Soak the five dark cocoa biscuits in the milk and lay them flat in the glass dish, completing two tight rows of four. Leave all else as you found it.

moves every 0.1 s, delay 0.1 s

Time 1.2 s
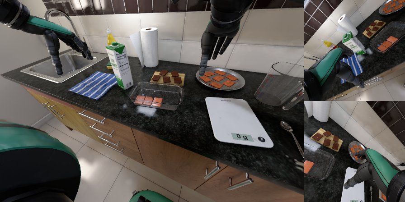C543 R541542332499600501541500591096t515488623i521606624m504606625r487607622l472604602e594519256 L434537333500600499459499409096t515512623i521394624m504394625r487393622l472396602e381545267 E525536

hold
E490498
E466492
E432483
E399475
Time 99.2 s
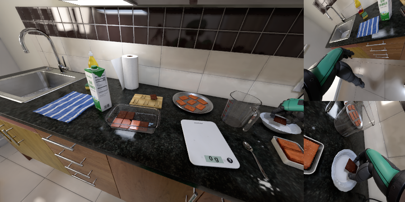C533 R661584341524594523430501572024t515520625i515573625m507544566r490542559l478541554e628538243 L378542256501600499532499405096t515512623i521394624m504394625r487393622l472396602e384549171 E481525

R490484484500493500500
R482481472501489500500
R474481463501484500500
R468483459501481500500
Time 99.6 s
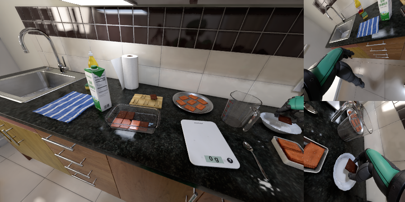C533 R655577334522594526422500563024t515520625i515573625m507544566r490542559l478541554e628538233 L378541256501600499532499405096t515512623i521394624m504394625r487393622l472396602e384549171 E481525

R463486460501480500500e496506465
R459489462501480500500
R455491466501480500500
R451493470501481501500
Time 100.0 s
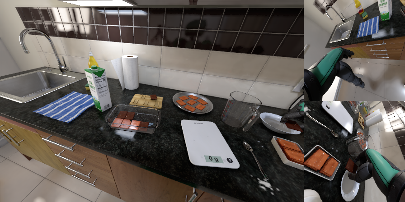C533 R640572318514593533408500539024t515520625i515573625m507544566r490542559l478541554e626540219 L378542256501600499532499405096t515512623i521394624m504394625r487393622l472396602e384549171 E481525

R447494477501482501500
R444496483501484501500
R442498490501486501500
R442500497501488502500
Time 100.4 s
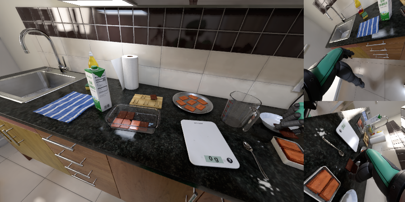C533 R621569310506593537402499518024t515520625i515573625m507544566r490542559l478541554e624542213 L378542256501600499532499405096t515512623i521394624m504394625r487393622l472396602e384549171 E481525

R442501504501490502500
R442502509501493502500
R442502512501495501500
R443503515501496501500
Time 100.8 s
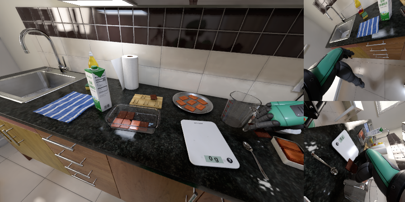C533 R594570312500592539400498504024t515520625i515573625m507544566r490542559l478541554e625542216 L378542256501600499532499405096t515512623i521394624m504394625r487393622l472396602e384549171 E481525

R445503518501497502500
R445504521501498502500
R446505522
R446505523502500501500
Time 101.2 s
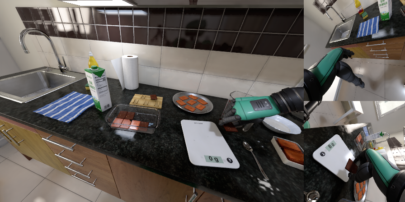C533 R571571320498592540400497500024t515520625i515573625m507544566r490542559l478541554e628539230 L378542256501600500532499405096t515512623i521394624m504394625r487393622l472396602e384549171 E481525

R446505524502501502500e501499548
R446504524
R446504524501502501500
R446505524502502501500
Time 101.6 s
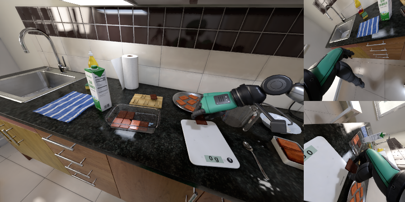C533 R549573329497591541400497501024t515520625i515573625m507544566r490542559l478541554e627538252 L378541256501600500532499405096t515512623i521394624m504394625r487393622l472396602e384549171 E481525

R446506524502502501500
R446505524501503501500
R446505523501503501500
R446506522501503501500
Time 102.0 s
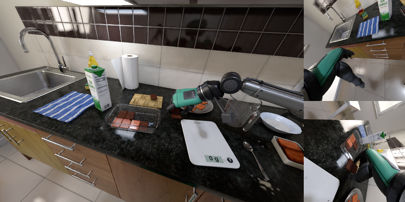C533 R527576339499591542400496505024t515520625i515573625m507544566r490542559l478541554e618540275 L378541256501600500532499405096t515512623i521394624m504394625r487393622l472396602e384549171 E481525

R446506522502502501500e464504548
R446506521502502501500
R447505520501503501500
R451506517
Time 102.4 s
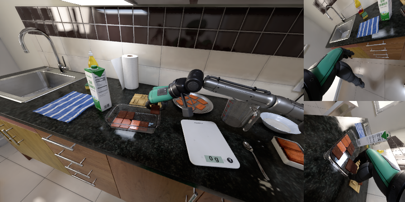C533 R505578348500590544400496508024t515520625i515573625m507544566r490542559l478541554e602542294 L378541256501600499532499405096t515512623i521394624m504394625r487393622l472396602e384549171 E481525

R462504513501502501500
R476503509
R489501504
hold
